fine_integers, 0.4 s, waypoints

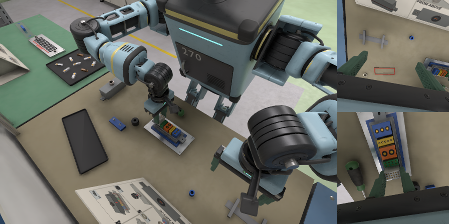R 350 -15 923, 2 -1 -100, 100 -1 2, 31. L 451 327 1066, 0 0 -100, 0 -100 0, 110. Base. Camera 656 293 1504, -47 -41 -78, -65 76 -1
34985,-1505,92348,22153,22028,119,3072,45058,32663,106643,31408,17,-8,11000,0,0,0

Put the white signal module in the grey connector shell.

35031,-1530,90196,22159,22026,141,0,45060,32667,106644,31407,18,-8,11000,-15,3,1
